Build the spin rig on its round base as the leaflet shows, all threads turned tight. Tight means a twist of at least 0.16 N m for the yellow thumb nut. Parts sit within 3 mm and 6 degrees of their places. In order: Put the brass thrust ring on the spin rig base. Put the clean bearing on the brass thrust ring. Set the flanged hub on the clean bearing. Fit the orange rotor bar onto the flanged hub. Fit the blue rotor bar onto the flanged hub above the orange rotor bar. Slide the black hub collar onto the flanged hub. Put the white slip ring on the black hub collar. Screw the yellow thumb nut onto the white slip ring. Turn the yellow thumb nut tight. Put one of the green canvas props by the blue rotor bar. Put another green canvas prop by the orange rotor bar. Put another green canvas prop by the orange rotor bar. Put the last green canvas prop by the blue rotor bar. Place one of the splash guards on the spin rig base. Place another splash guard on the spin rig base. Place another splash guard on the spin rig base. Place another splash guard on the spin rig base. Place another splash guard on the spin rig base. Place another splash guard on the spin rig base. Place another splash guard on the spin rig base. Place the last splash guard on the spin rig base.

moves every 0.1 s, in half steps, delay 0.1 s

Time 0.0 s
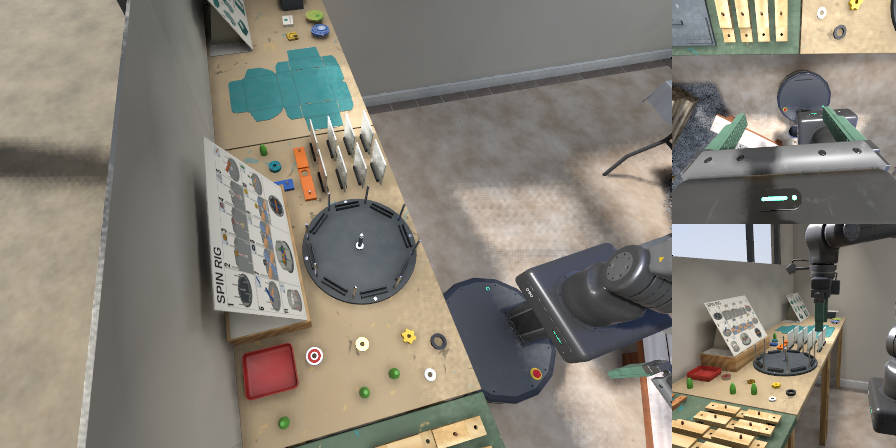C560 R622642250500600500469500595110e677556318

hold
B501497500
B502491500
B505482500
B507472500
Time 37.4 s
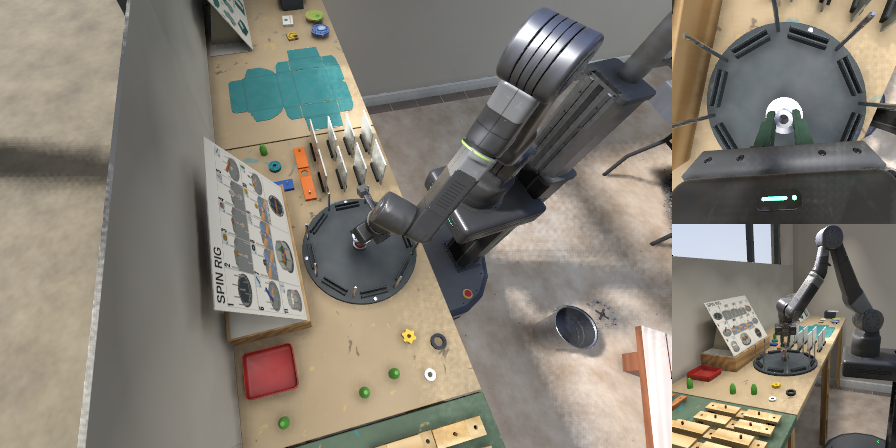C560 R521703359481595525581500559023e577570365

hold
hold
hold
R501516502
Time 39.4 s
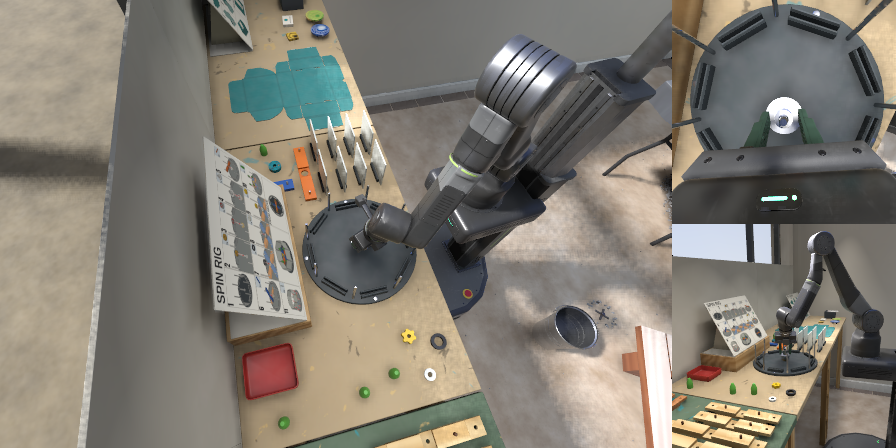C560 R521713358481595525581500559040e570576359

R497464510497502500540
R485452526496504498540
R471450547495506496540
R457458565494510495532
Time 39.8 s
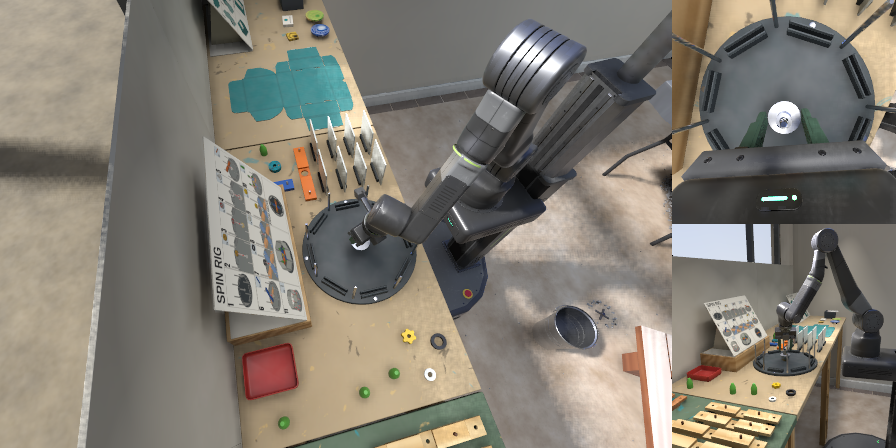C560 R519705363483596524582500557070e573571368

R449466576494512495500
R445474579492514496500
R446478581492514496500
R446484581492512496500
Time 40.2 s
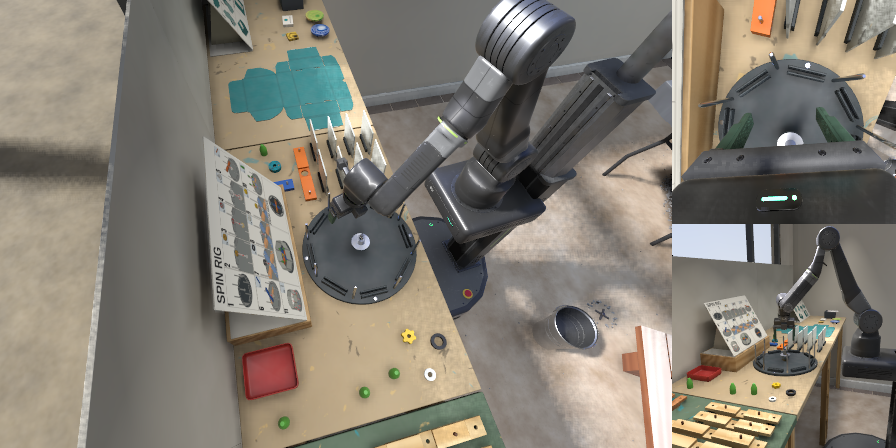C560 R507698379489598519587500549091e569569380

R446486581492512496500
R444488582492512496500
R444490582492514496500
R446490581492514496500
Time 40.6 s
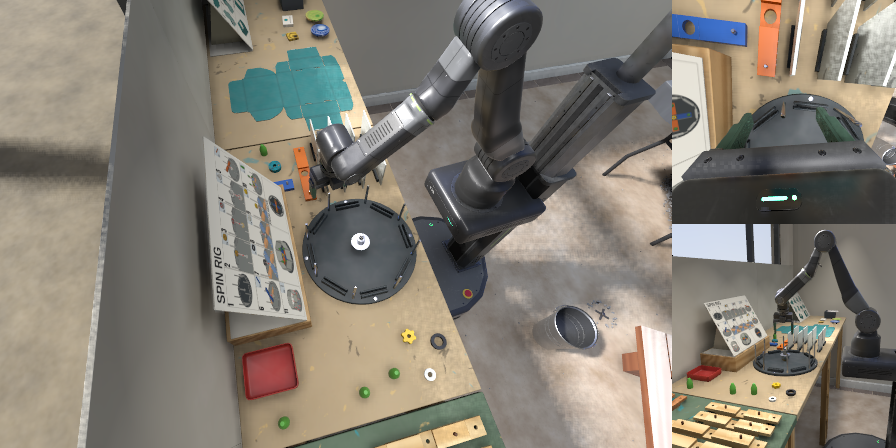C560 R494696397494599513592500540091e561572390

R446490581490512497500
R444488582490512497500
R446490581492514499500
R446498578492512499500
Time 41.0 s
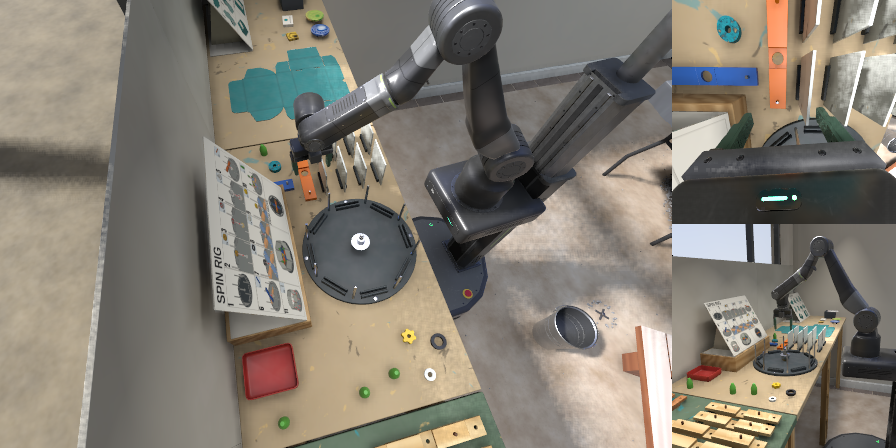C560 R481694415498600505595500531091e552578400

R450512573492512499500
R466546551494508499500
R484578525497504500500
R495582506
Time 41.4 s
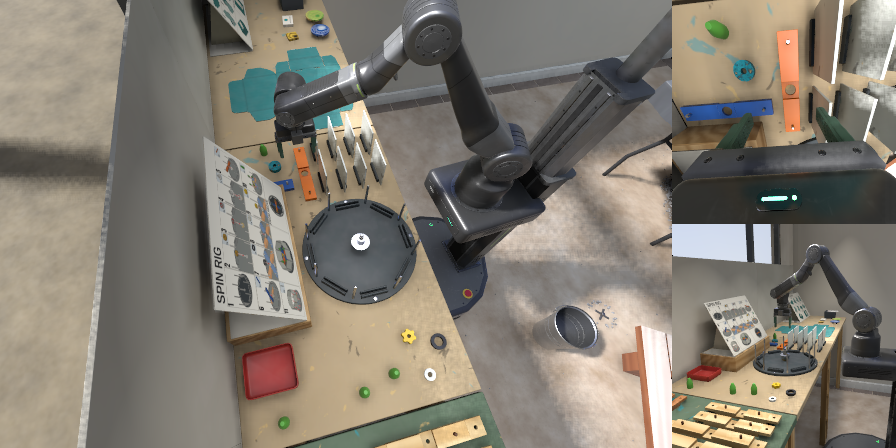C560 R471701429500600500597500524091e541587408

R501570502
R504552499
R503536498
R502518499
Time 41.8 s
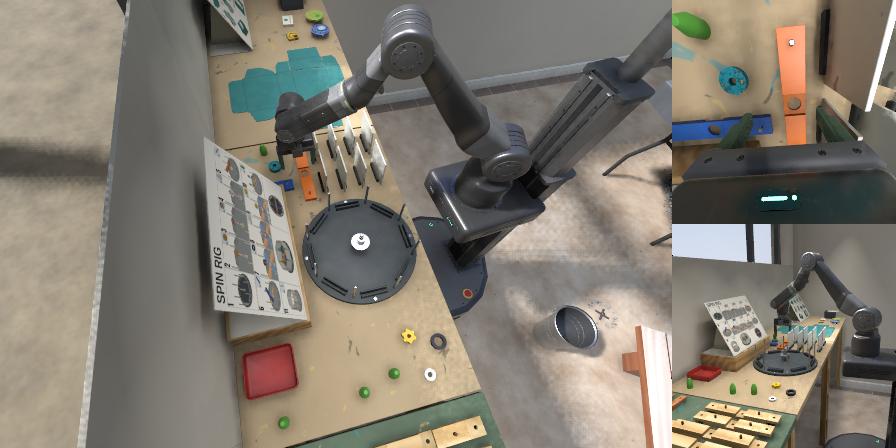C560 R471715430500600499597500523091e535594408

hold
hold
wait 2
R503498498
R504498495
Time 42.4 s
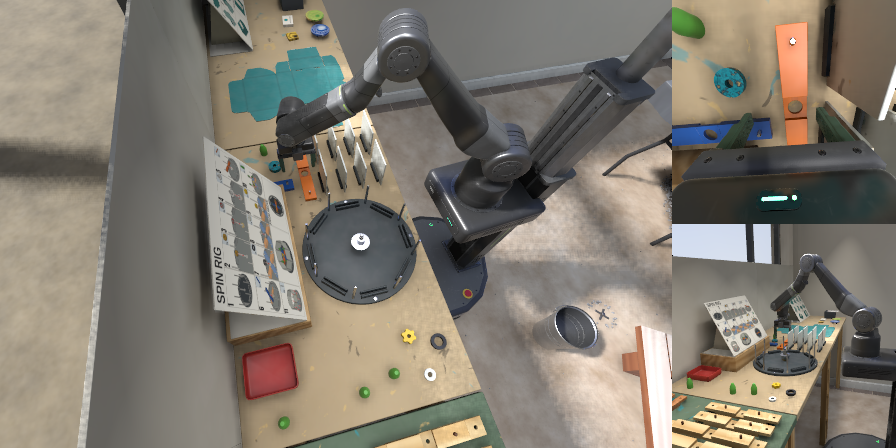C560 R471717429500600500597500523091e535594408

hold
hold
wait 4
R502514499
R502530499
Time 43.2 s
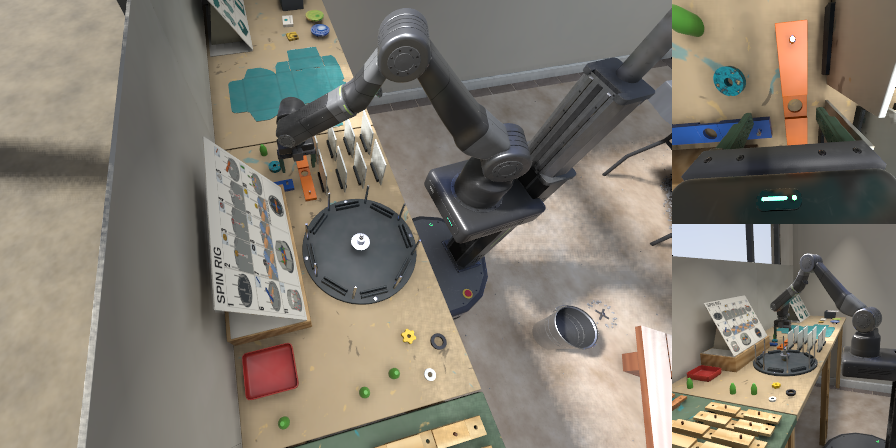C560 R471718429500600500597501523091e534595408

R502536499
R502532499
R502524499
R502514499
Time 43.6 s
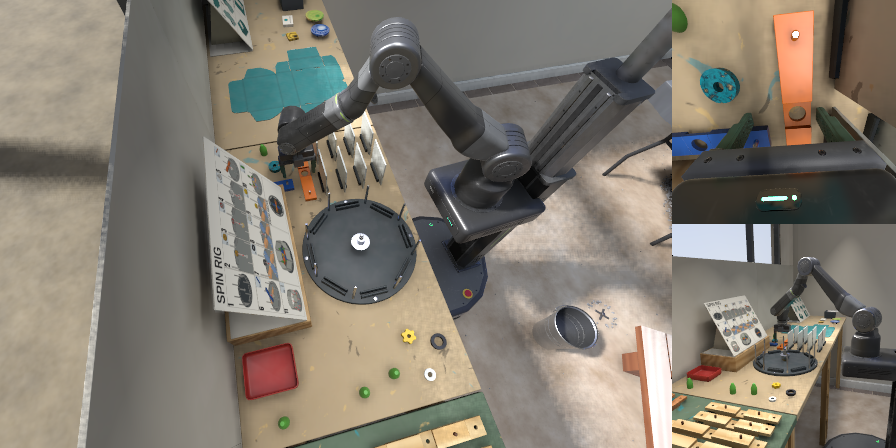C560 R471726429500600500597500523091e531599408

hold
hold
R502498499500500500460
R502498499500500500460
R503498500500500500460
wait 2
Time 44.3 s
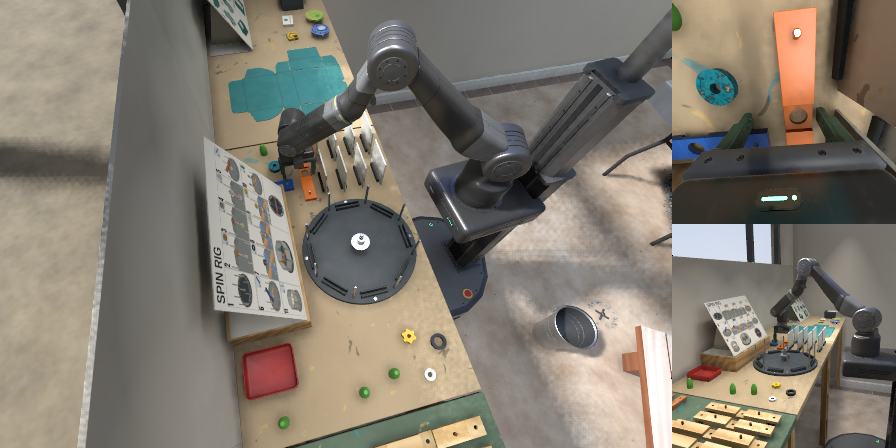C560 R471726429500600499597500523082e530600408

R502498499500500500460
R502498499500500500475
hold
hold
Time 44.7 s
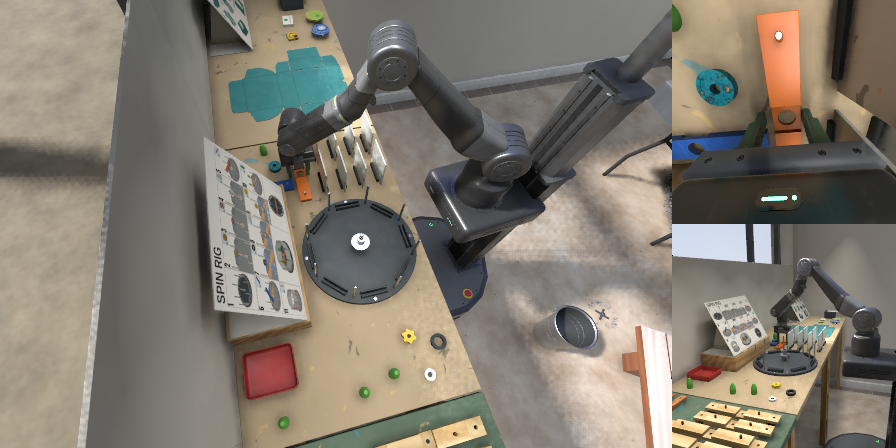C560 R471726429500600499597500523039e530600408

hold
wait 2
R503482498
R504462495
R508438491
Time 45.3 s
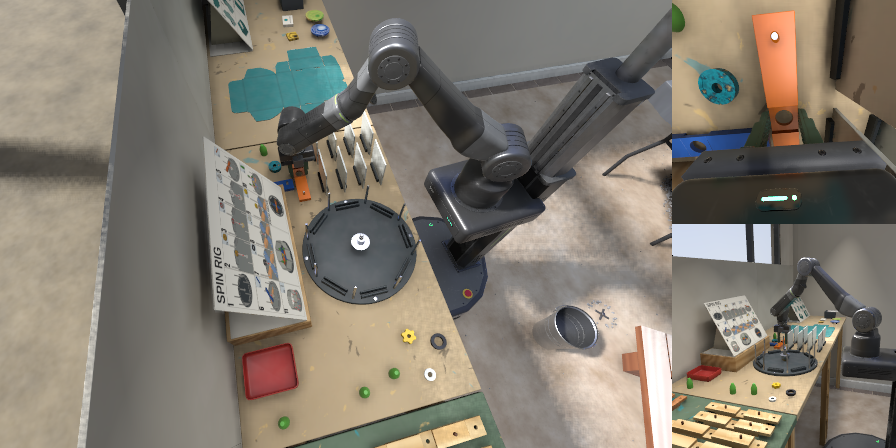C560 R471723429500600499597500523039e532597408

R514422485
R523414470
R531418454
R541430441
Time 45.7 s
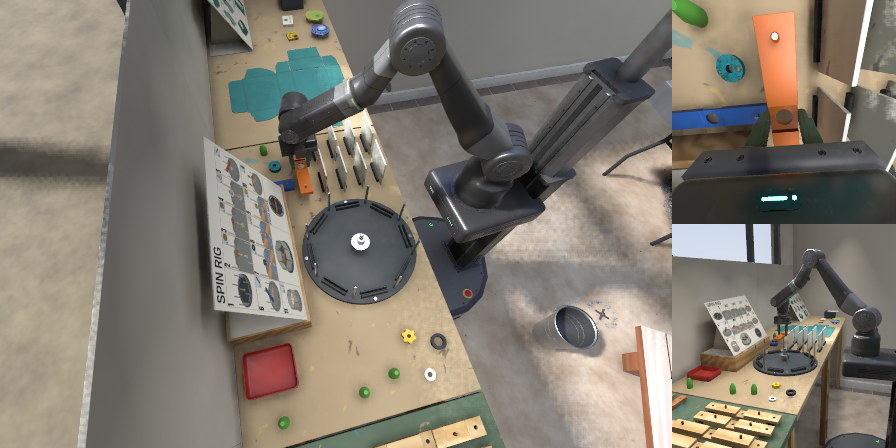C560 R475705423500600499597501523039e543585404

R548442434
R553454427
R557466422
R559476418
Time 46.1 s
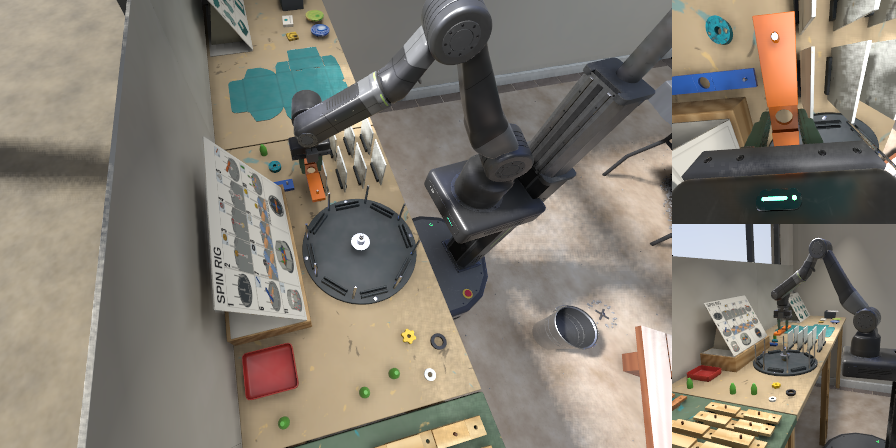C560 R487695407500600500597500523039e556575396

R559484418
R559490418
R559492418
R559496418
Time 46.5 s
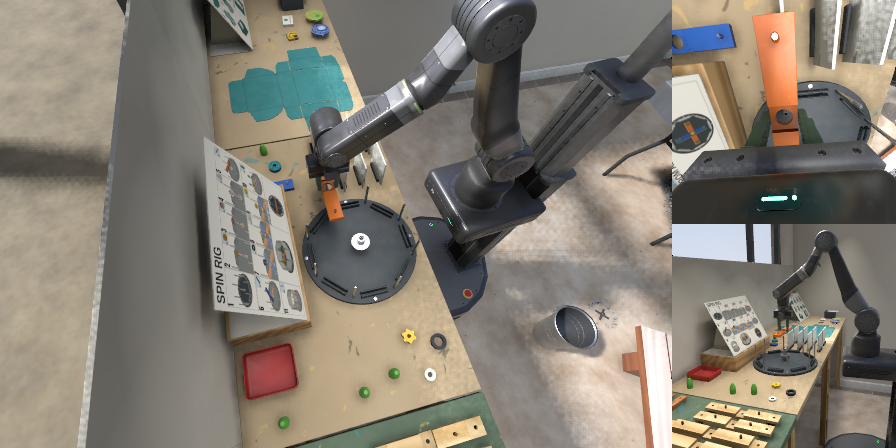C560 R500693389500600500597500523039e566569389

R560498417
R561502419
R558506421
R557516422
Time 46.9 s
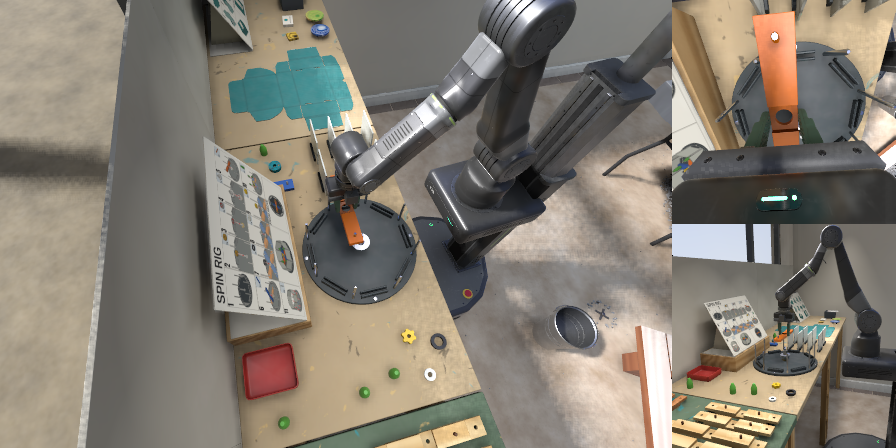C560 R513694370500600500597500523039e574567381

R551524429
R537538449
R521548472
R510544490
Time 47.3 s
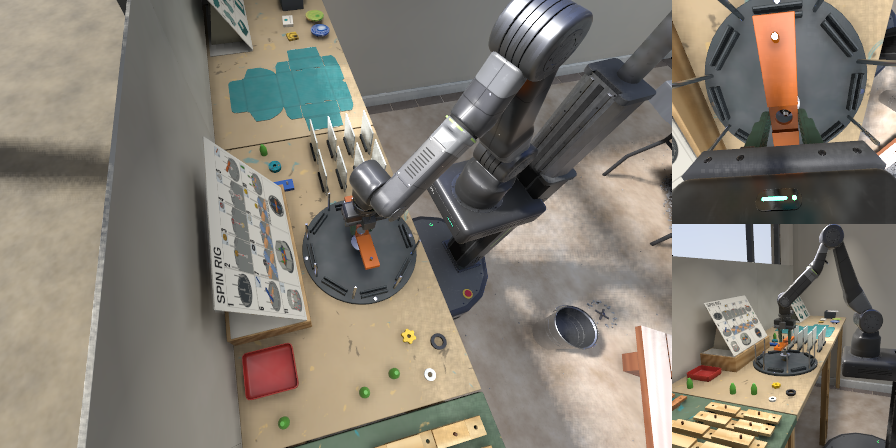C560 R521702359500600500597500523039e574569374

R504530499
R501514502
hold
hold
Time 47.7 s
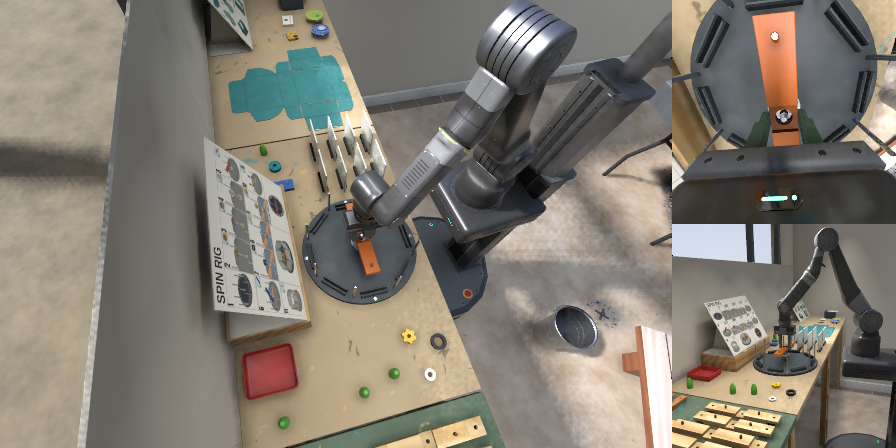C560 R521706358500600499597500523039e571571372

hold
hold
hold
R502498503
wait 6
R501500502
R501502502
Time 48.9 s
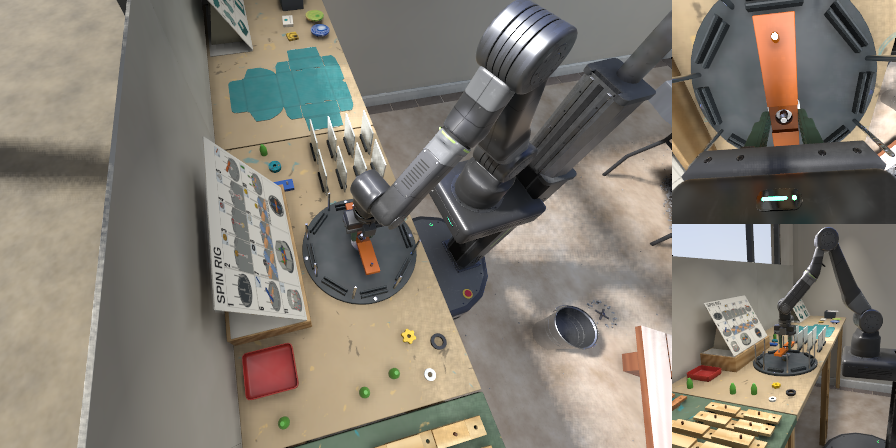C560 R521706358500600499597500523039e571571372

R501506502
R501508502
R501508502
R501506502
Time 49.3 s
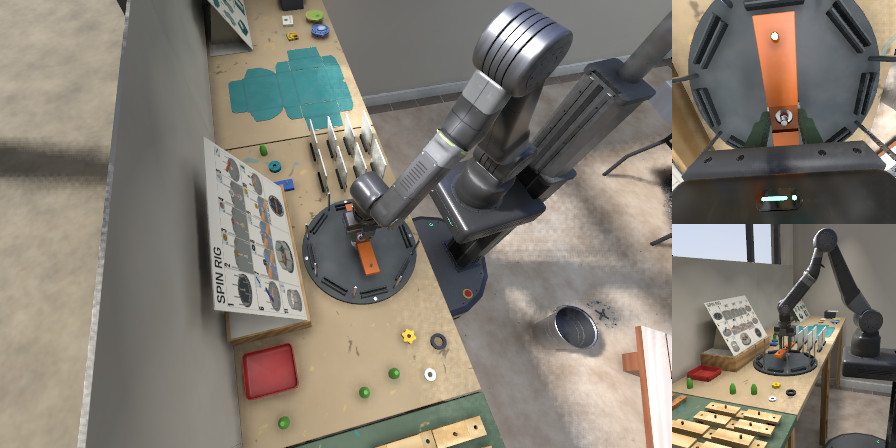C560 R521708358500600499597500523039e570572371

R501506502
R503508500
R503510500
R501508502
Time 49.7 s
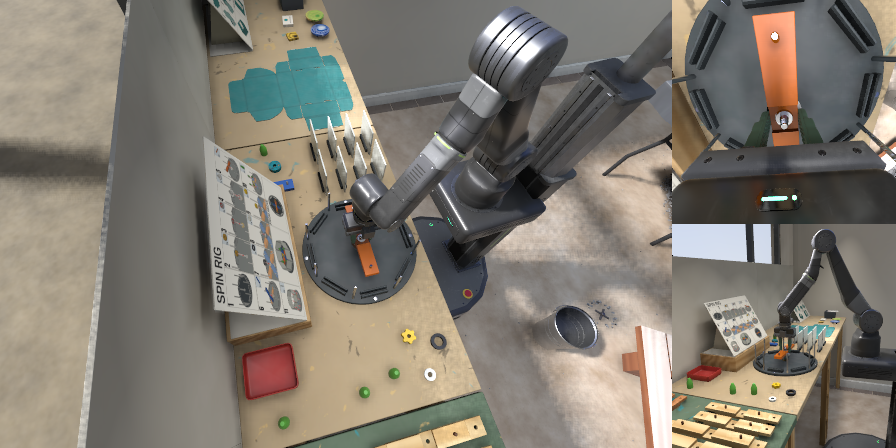C560 R521711358500600499597500523039e568573370

R501508502
R501508502
R503508500
R503508500
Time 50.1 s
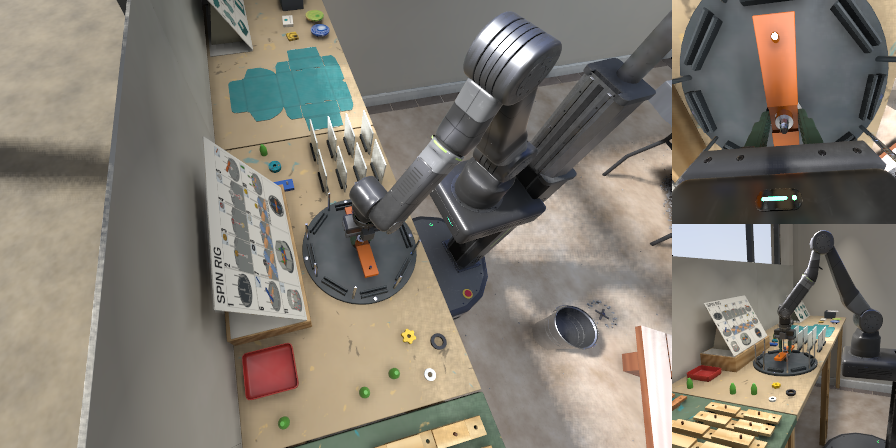C560 R521713358500600499597500523039e567574369

R501506502
hold
R501498502
hold
hold
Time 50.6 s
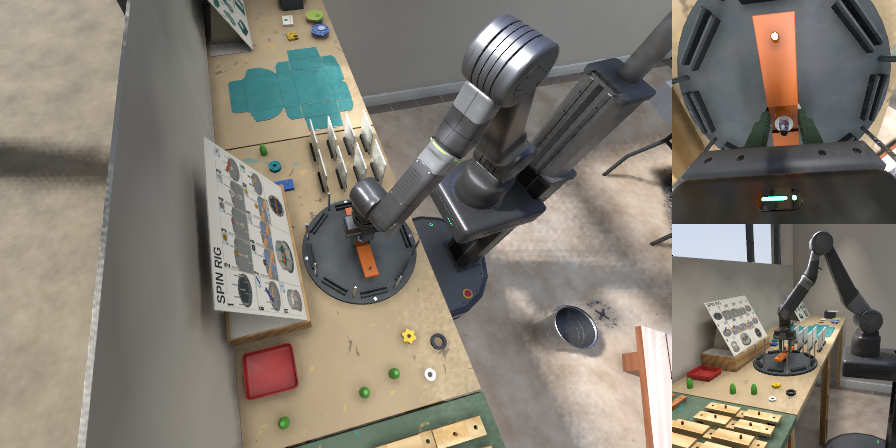C560 R521713359500600499597500523039e566574369

hold
hold
hold
R501498502500500500517
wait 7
R501482502500498500506
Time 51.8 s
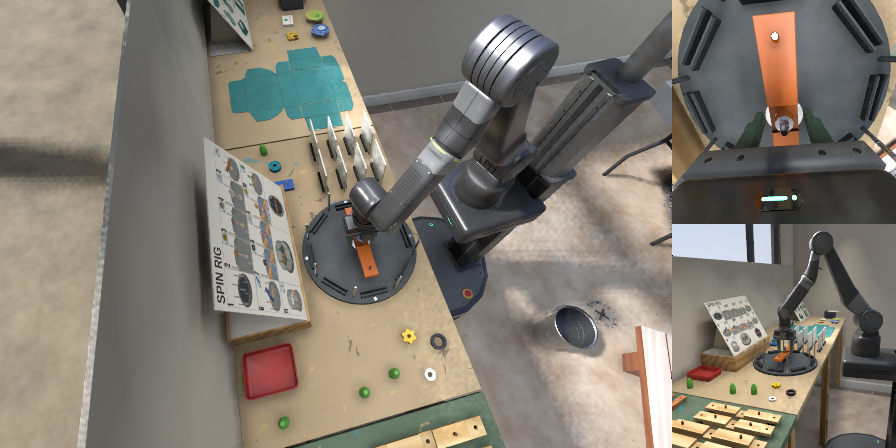C560 R521713359500600499597500523056e566574369

R498464507501496502500
R481454522501486502500
R465452534503476500500
R453458541503470500500
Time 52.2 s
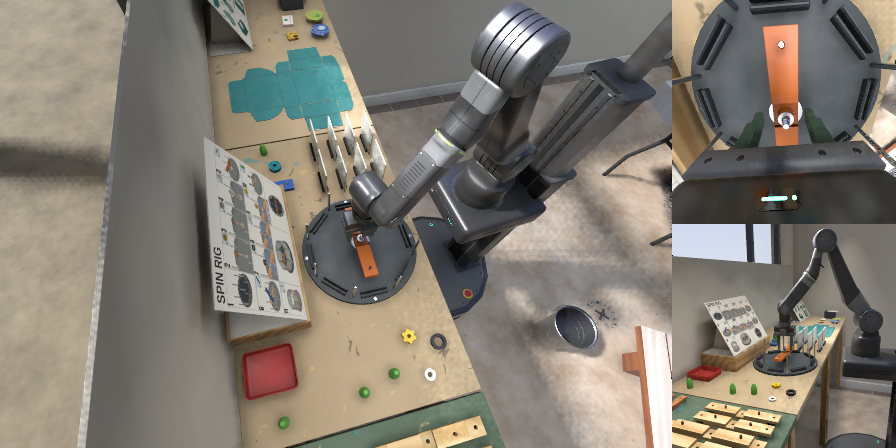C560 R518706362500600500595500531062e570570374

R451466545503466500500
R451472547503466500500
R449476546502466503500
R449480546502466503500
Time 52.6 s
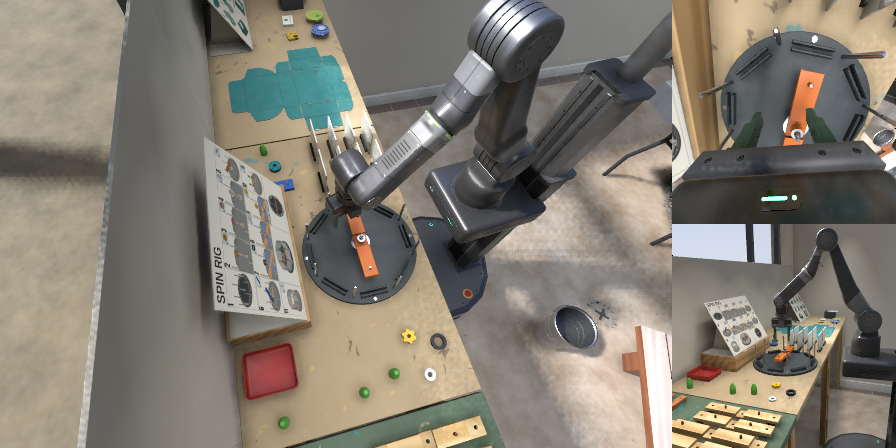C560 R507698371499600502584500554062e567570380

R449484546504466502500
R449484546504464502500
R449484546502464503500
R451486547502466503500
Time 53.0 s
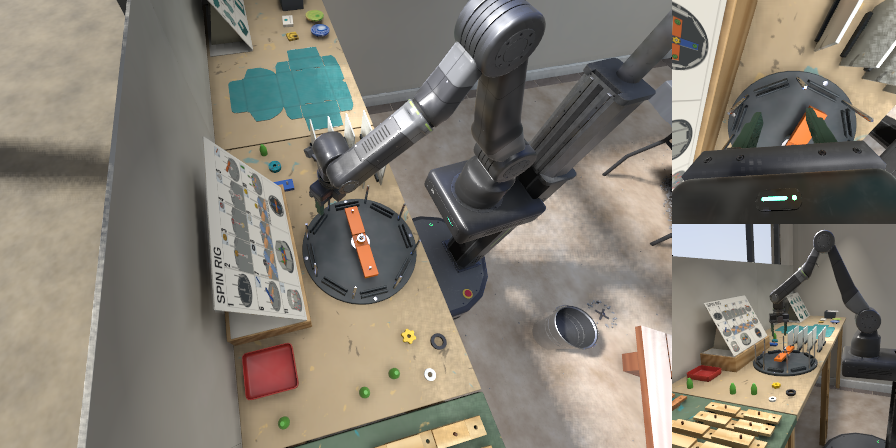C560 R495695381496600503566500575062e563572385

R449486546502466503500
R448488544502466503500
R449488546501466504500
R451488545501466504500
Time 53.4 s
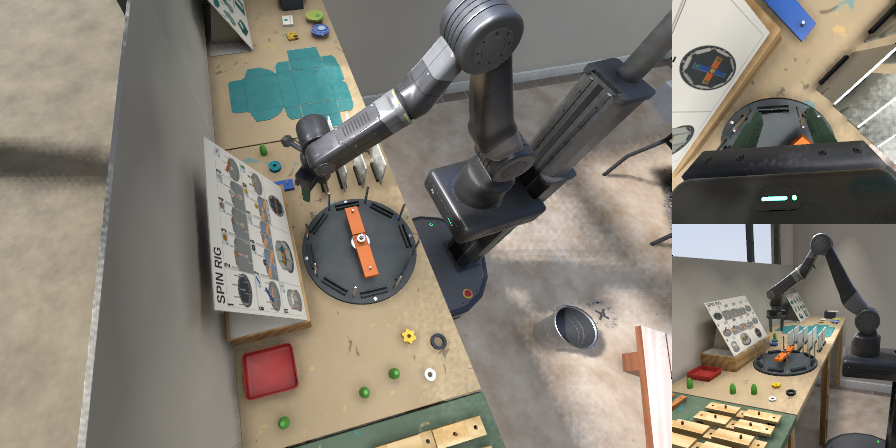C560 R483692391493600503544500590062e557575389

R451486545502466503500
R450486543502464503500
R448490544501464504500
R449494546501466504500
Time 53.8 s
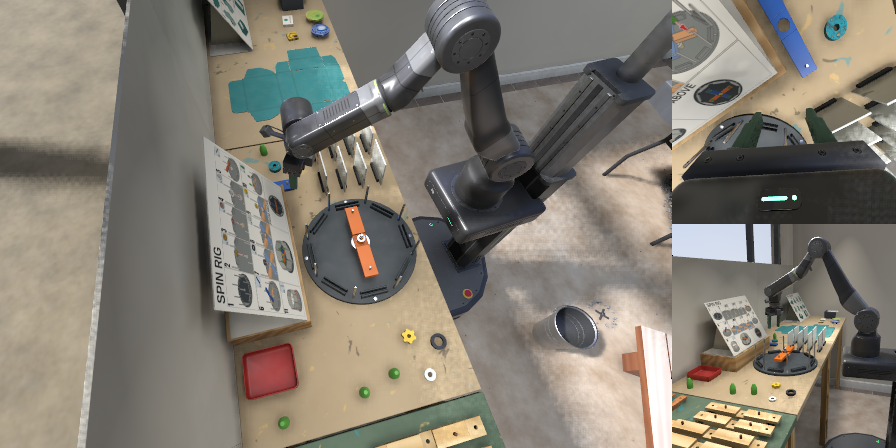C560 R471689401491600502518500598062e551578394

R451502545501466504500
R450518543501466504500
R451538542501466504500
R461564535500472503500
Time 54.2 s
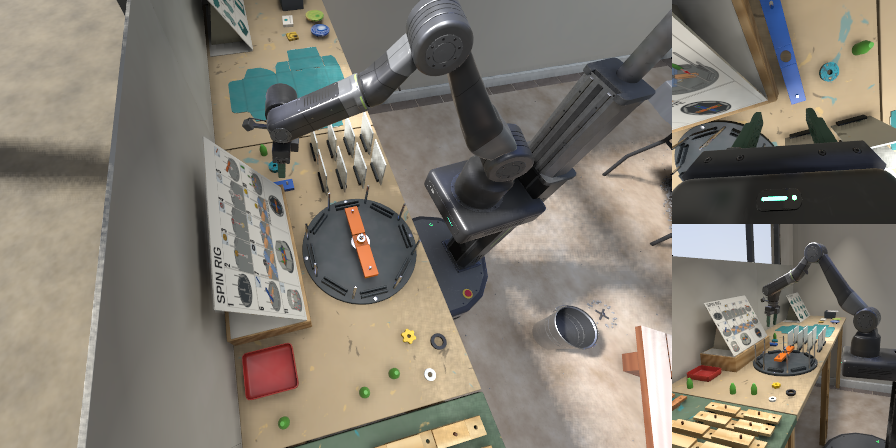C560 R459692411488599499491500600062e542586399

R470580527500480503500
R482580516500486503500
R493570508
R498554501501498502500
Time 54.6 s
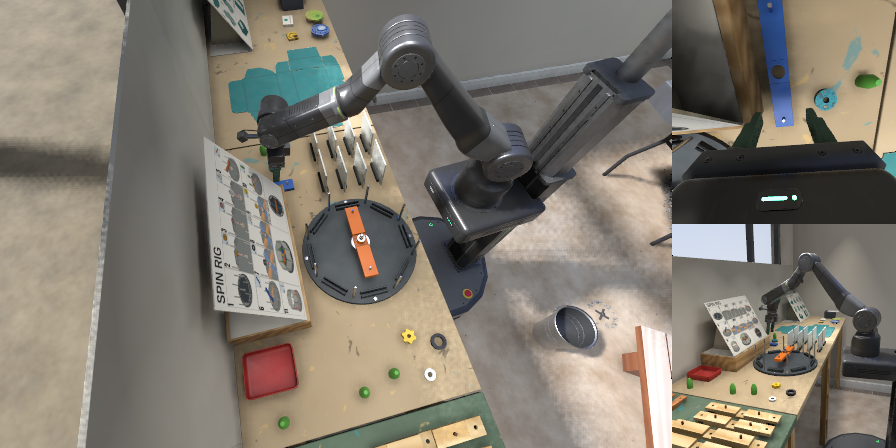C560 R453709416487599496477501597062e532596402

R500538500
R502520499
hold
hold
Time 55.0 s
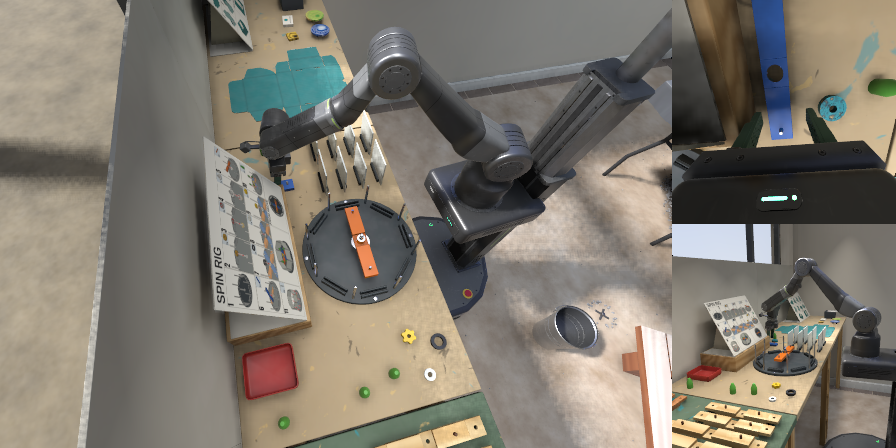C560 R453717417487599497477500597062e530599402

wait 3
R503498498
hold
hold
R502496499
hold
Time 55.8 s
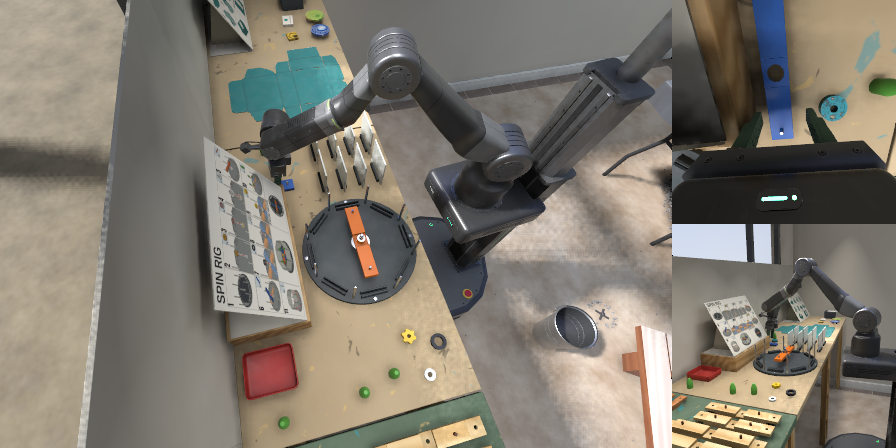C560 R453717416487599497477500597062e530599402

hold
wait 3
R502514499
R502530499
R502538499
